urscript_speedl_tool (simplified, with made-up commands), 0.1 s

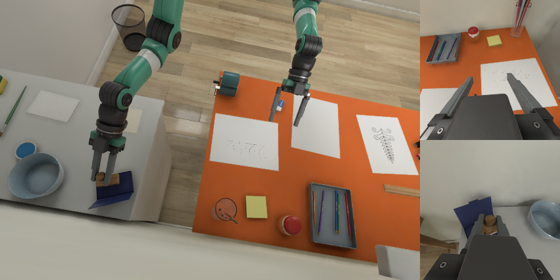R -247 611 117, -24 62 -75, -95 0 30, 26. L 330 609 335, -11 70 -71, -99 0 15, 80. Camera 704, 10 92 38, 99 -11 0

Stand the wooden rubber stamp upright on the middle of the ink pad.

right: speedl(in_tool([0.004, -0.008, 0.003, 0.00, 0.00, 0.00]), a=5)
right: rq_move(255)
left: speedl(in_tool([0.000, 0.000, 0.000, 0.00, 0.00, 0.00]), a=5)
left: rq_move(0)
